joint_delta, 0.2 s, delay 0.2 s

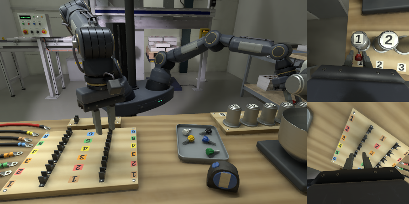R joints 28 29 12 67 -26 79 -14, 504 -450 962, 0 0 -100, 0 -100 0, 27. L joints 4 62 3 31 -19 59 -40, 777 267 926, 48 -5 -88, -55 -80 -25, 27. Torso joints 446. Camera 914 -627 1231, -69 59 -41, 65 76 1

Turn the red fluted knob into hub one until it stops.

R501500500499500501498500 L513516497522498454500499
